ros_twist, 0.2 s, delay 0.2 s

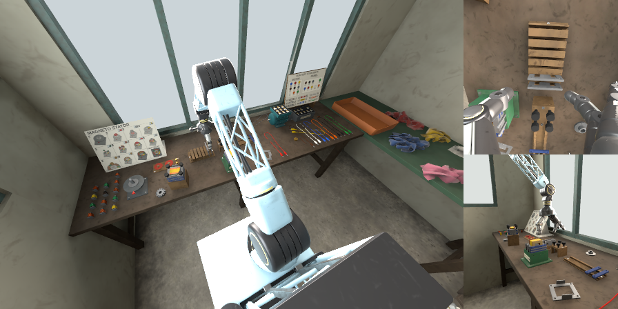R 820 -3 137, -1 0 -100, 100 -5 -1, 100, tips 0 -65 176, 30 124 158, 0 58 178, -30 124 158. Camera 11 171 924, 59 -27 -76, -42 -91 0

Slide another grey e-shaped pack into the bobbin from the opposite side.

twist: {linear: {x: 0.003, y: 0.006, z: -0.038}, angular: {x: 0.00, y: 0.00, z: 0.00}}
gripper: {position: 0.104}
thumb: {thumb_x: 0.000, thumb_y: 0.000, thumb_z: 0.000}
index: {index_x: 0.000, index_y: 0.000, index_z: 0.000}
middle: {middle_x: 0.000, middle_y: 0.000, middle_z: 0.000}
ring: {ring_x: 0.000, ring_y: 0.002, ring_z: 0.005}
